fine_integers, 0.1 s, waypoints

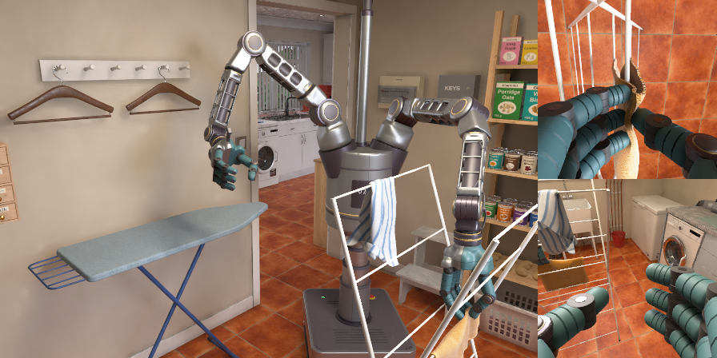R 536 -584 1241, 85 39 -34, 42 -91 1, 50, tips 0 -41 232, 37 37 234, 0 38 235, -37 38 235. L 866 188 863, 9 7 -99, 70 70 11, 4, tips 0 20 232, 37 -8 234, 0 -12 236, -37 -9 234. Camera 2117 -471 1646, -97 0 -25, 0 100 -1
53633,-58432,124137,-23340,-5248,-16378,5028,0,-4063,23182,3685,3732,23443,0,3796,23481,-3685,3797,23471,86633,18811,86319,11760,28506,1555,364,0,2007,23181,3685,-789,23412,0,-1188,23558,-3685,-888,23444

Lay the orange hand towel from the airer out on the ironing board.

53740,-58461,124112,-23350,-5246,-16372,5058,0,-4115,23170,3685,3820,23420,0,3819,23486,-3685,3800,23464,86650,18804,87273,11744,28558,1530,0,0,1576,23018,3685,-765,23422,0,-777,23413,-3685,-865,23400
